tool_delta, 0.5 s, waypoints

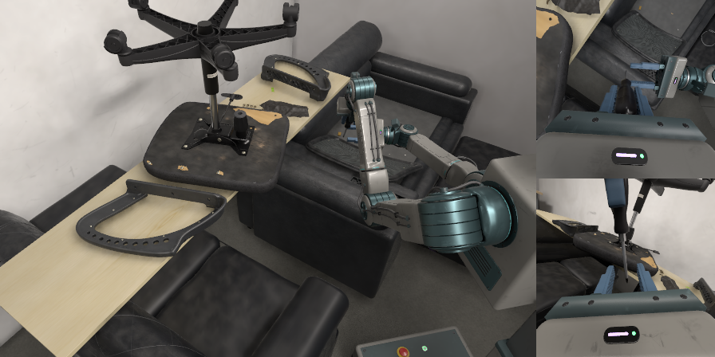R 304 948 1209, -100 -2 6, 6 -45 89, 40. L 281 853 1161, 1 89 46, 100 3 -7, 30. Camera 1865, 0 70 72, 100 0 0

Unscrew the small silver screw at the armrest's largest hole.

R500499502 L458376448508513534470
